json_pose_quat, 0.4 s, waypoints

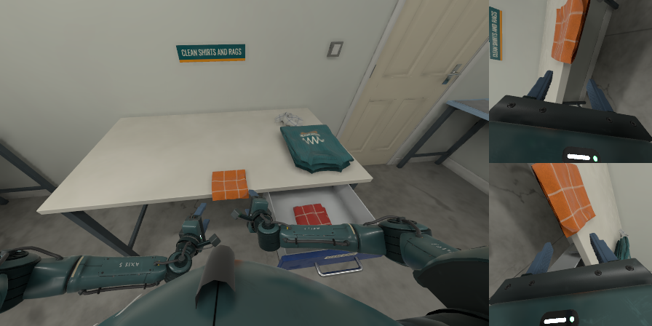R 471 -75 832, 86 11 -49, 51 -22 83, 71. L 448 101 817, 91 -23 -34, -35 -1 -94, 66. Base. Head -7 43. Camera 112 -10 1379, 73 -9 -68, -12 -99 0
{"right": {"position": [0.471, -0.075, 0.832], "rotation": [0.274, 0.657, 0.562, 0.422], "gripper": 0.071}, "left": {"position": [0.448, 0.101, 0.817], "rotation": [0.331, -0.535, 0.620, -0.470], "gripper": 0.066}, "base": [0.000, 0.000, 0.000], "head": [-0.120, 0.749]}

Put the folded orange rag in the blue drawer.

{"right": {"position": [0.474, -0.068, 0.808], "rotation": [0.339, 0.534, 0.618, 0.467]}, "left": {"position": [0.471, 0.067, 0.807], "rotation": [0.335, -0.536, 0.619, -0.466], "gripper": 0.070}, "head": [-0.122, 0.750]}
